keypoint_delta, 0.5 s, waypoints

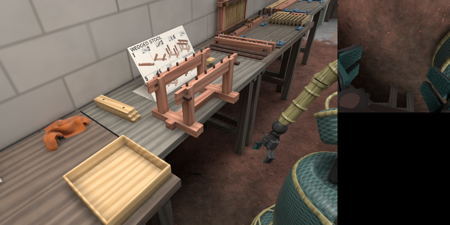R 476 1113 992, -38 92 -9, 23 0 -97, 112. Base. Camera 1438, -6 59 81, 100 10 0

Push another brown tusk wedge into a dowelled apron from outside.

R456526519473502454583514510 B500500500
